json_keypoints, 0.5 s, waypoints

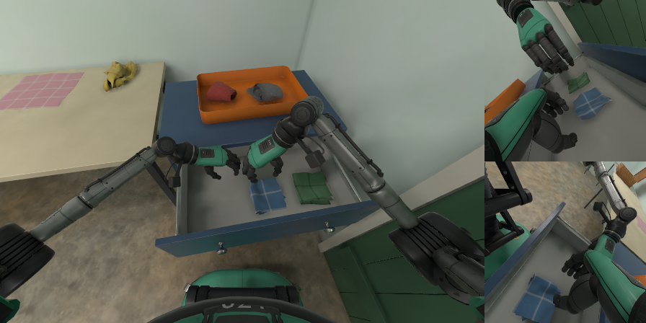R 417 -66 810, 2 -17 -98, -15 97 -17, 46, tips 15 17 125, 21 77 126, 4 77 125, -13 78 122, -28 79 109. L 470 54 732, 4 -29 -96, -18 94 -29, 46, tips 15 -17 124, 21 -77 125, 4 -78 125, -13 -78 122, -28 -80 109. Base. Head 0 45. Camera 148 0 1254, 58 0 -81, 0 -100 0
{"right": {"points": [414.3, -44.9, 928.1, 421.9, -97.4, 815.5, 412.0, -33.7, 804.2], "thumb": [14.8, 16.8, 124.7], "index": [21.1, 77.3, 125.5], "middle": [3.9, 77.4, 125.3], "ring": [-12.6, 77.7, 122.1], "little": [-28.0, 79.5, 109.3]}, "left": {"points": [464.4, 88.0, 847.0, 463.9, 84.5, 722.6, 475.7, 22.7, 741.7], "thumb": [14.7, -16.6, 124.3], "index": [21.0, -77.1, 125.2], "middle": [3.9, -77.5, 124.9], "ring": [-13.0, -78.2, 121.8], "little": [-27.5, -79.5, 109.1]}, "base": [0.0, 0.0, 0.000], "head": [0.001, 0.786]}

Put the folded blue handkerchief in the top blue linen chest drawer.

{"right": {"points": [490.5, -142.0, 999.2, 489.7, -174.1, 879.1, 489.5, -108.4, 879.4], "thumb": [14.9, 16.6, 124.8], "index": [21.1, 77.4, 125.5], "middle": [3.9, 77.1, 125.2], "ring": [-12.6, 77.8, 122.1], "little": [-27.9, 79.7, 109.3]}, "left": {"points": [429.9, 83.9, 798.3, 426.9, 95.1, 674.4, 439.1, 31.6, 685.8], "thumb": [14.8, -16.3, 124.3], "index": [21.0, -77.2, 125.2], "middle": [4.0, -77.6, 124.8], "ring": [-13.0, -78.3, 121.8], "little": [-27.6, -79.7, 109.1]}, "base": [0.0, -0.1, 0.000]}
